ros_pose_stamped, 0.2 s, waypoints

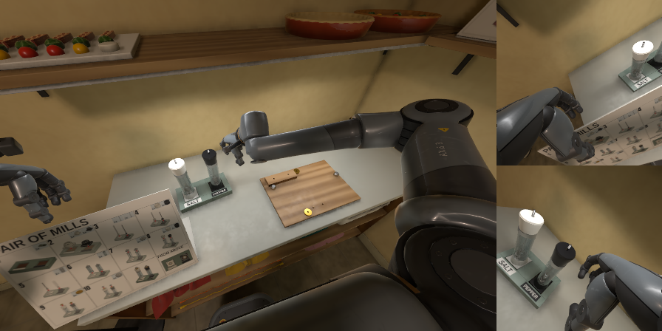R 583 -93 231, 1 0 -100, 95 32 1, 30, tips 18 14 110, 27 77 110, 6 44 75, -13 41 66. L 433 356 337, -34 -9 -94, -90 -26 35, 59, tips 17 -9 124, 27 -85 125, 6 -85 125, -16 -85 121. Base. Head -16 47. Camera 127 -22 679, 66 -19 -73, -28 -96 0
right_pose: {position: {x: 0.5831, y: -0.0935, z: 0.2314}, orientation: {x: 0.583, y: 0.813, z: 0.004, w: 0.004}}
right_gripper: {position: 0.0297}
right_thumb: {thumb_x: 0.0179, thumb_y: 0.0142, thumb_z: 0.1100}
right_index: {index_x: 0.0267, index_y: 0.0771, index_z: 0.1101}
right_middle: {middle_x: 0.0056, middle_y: 0.0437, middle_z: 0.0749}
right_ring: {ring_x: -0.0131, ring_y: 0.0405, ring_z: 0.0664}
left_pose: {position: {x: 0.4334, y: 0.3560, z: 0.3368}, orientation: {x: 0.786, y: -0.592, z: -0.110, w: 0.138}}
left_gripper: {position: 0.0594}
left_thumb: {thumb_x: 0.0166, thumb_y: -0.0088, thumb_z: 0.1239}
left_index: {index_x: 0.0270, index_y: -0.0845, index_z: 0.1248}
left_middle: {middle_x: 0.0056, middle_y: -0.0849, middle_z: 0.1247}
left_ring: {ring_x: -0.0160, ring_y: -0.0850, ring_z: 0.1207}
base: {forward: 0.0000, left: 0.0000, turn_left: 0.000}
head: {pan: -0.280, tilt: 0.820}

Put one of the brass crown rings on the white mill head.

right_pose: {position: {x: 0.5689, y: -0.1361, z: 0.2033}, orientation: {x: 0.543, y: 0.840, z: 0.004, w: 0.004}}
right_gripper: {position: 0.0281}
right_thumb: {thumb_x: 0.0179, thumb_y: 0.0142, thumb_z: 0.1140}
right_index: {index_x: 0.0267, index_y: 0.0721, index_z: 0.1081}
right_middle: {middle_x: 0.0056, middle_y: 0.0437, middle_z: 0.0729}
right_ring: {ring_x: -0.0131, ring_y: 0.0405, ring_z: 0.0644}
left_pose: {position: {x: 0.4335, y: 0.3559, z: 0.3367}, orientation: {x: 0.786, y: -0.592, z: -0.111, w: 0.138}}
left_gripper: {position: 0.0598}
left_thumb: {thumb_x: 0.0167, thumb_y: -0.0085, thumb_z: 0.1238}
left_index: {index_x: 0.0271, index_y: -0.0847, index_z: 0.1248}
left_middle: {middle_x: 0.0056, middle_y: -0.0851, middle_z: 0.1247}
left_ring: {ring_x: -0.0161, ring_y: -0.0852, ring_z: 0.1207}
base: {forward: 0.0001, left: 0.0000, turn_left: 0.000}
